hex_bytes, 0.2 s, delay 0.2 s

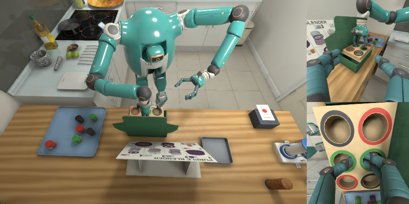R -54 768 385, -1 100 0, -4 0 -100, 16, tips 0 -17 145, 12 17 146, -12 17 146. L 161 664 496, -83 21 -51, -52 -1 85, 84, tips 0 51 145, 12 -50 146, -12 -50 147. Base. Camera 882, -1 85 53, 100 1 0

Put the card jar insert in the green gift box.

81883D810800800800FD880080080080080080080080080080080080080080080055F800800800800800800800800800800800800
